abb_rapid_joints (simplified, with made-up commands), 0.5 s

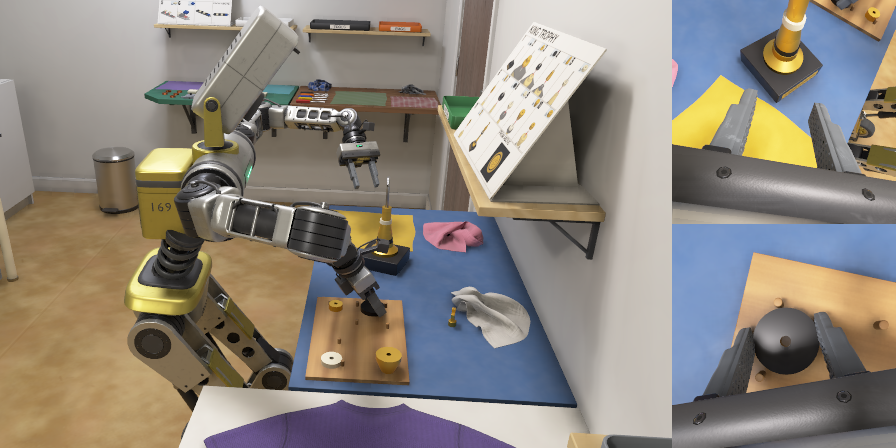R joints 103 43 -125 131 -134 56 83, 402 -118 25, 47 19 -86, 38 -93 0, 53. L joints 78 88 -75 111 -48 63 -59, 400 274 174, 23 -73 -64, -96 -29 0, 47. Torso joints 320. Base. Camera 284 -1310 751, 2 91 -41, 100 -1 2
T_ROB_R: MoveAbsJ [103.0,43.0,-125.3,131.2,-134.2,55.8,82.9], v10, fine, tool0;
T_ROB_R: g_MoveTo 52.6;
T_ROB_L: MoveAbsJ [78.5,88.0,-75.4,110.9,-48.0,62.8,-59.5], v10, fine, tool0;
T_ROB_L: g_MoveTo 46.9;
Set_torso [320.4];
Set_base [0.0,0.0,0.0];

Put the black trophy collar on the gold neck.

T_ROB_R: MoveAbsJ [112.0,44.6,-123.5,134.2,-123.3,56.7,78.8], v100, fine, tool0;
T_ROB_R: g_MoveTo 46.7;
T_ROB_L: MoveAbsJ [78.5,88.0,-75.4,110.9,-48.0,62.9,-59.4], v10, fine, tool0;
